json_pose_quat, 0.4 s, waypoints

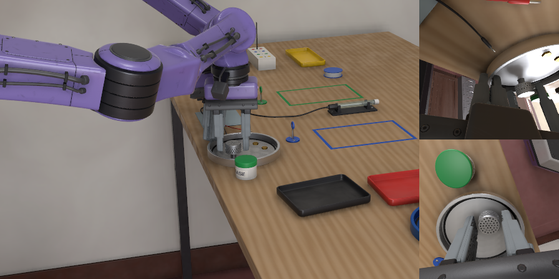R 574 -8 34, 0 0 -100, -95 31 0, 37. L 554 66 25, -25 -50 -83, 62 -74 26, 7. Camera 240 -1170 534, 22 90 -38, 97 -26 -4
{"right": {"position": [0.574, -0.008, 0.034], "rotation": [0.001, 0.587, -0.810, 0.000], "gripper": 0.037}, "left": {"position": [0.554, 0.066, 0.025], "rotation": [0.207, 0.911, 0.293, -0.204], "gripper": 0.007}}

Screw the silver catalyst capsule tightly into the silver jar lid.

{"right": {"rotation": [0.001, 0.903, -0.431, -0.003]}}
